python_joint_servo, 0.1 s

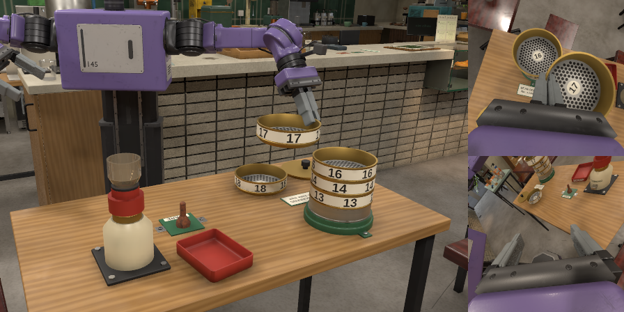R joints 113 63 68 108 135 60 -61, 487 -112 281, 2 85 -52, 92 -22 -33, 94. L joints 112 85 73 97 43 82 25, 558 560 225, 49 31 -81, 54 -84 0, 6. Torso joints 743. Base. Camera 1564 365 491, -94 2 -34, 1 100 2
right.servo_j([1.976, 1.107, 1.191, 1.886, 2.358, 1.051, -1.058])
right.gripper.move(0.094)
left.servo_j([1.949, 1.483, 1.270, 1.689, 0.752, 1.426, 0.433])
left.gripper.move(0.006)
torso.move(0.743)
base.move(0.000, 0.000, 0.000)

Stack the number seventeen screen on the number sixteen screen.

right.servo_j([1.977, 1.107, 1.190, 1.886, 2.358, 1.051, -1.058])
left.servo_j([1.942, 1.439, 1.258, 1.448, 0.821, 1.348, 0.363])
left.gripper.move(0.000)
